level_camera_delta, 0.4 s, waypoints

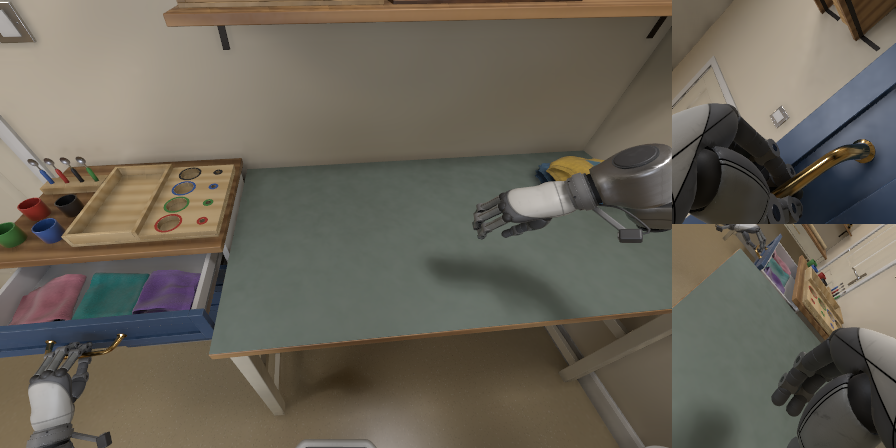R 341 445 404, -10 95 30, -99 -12 4, 39, tips 14 23 134, 25 79 135, 7 79 135, -11 79 131. L -585 675 242, -23 31 92, 8 95 -30, 0, tips 18 -46 133, 24 -58 134, 6 -58 133, -11 -59 131. Base. Head 0 46. Camera 1401, 0 72 69, 100 0 0

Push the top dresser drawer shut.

R501500500500500500500t500500500r500501500 L500498511504502501518t497513502i501491502m500491502r500491501 B500500500
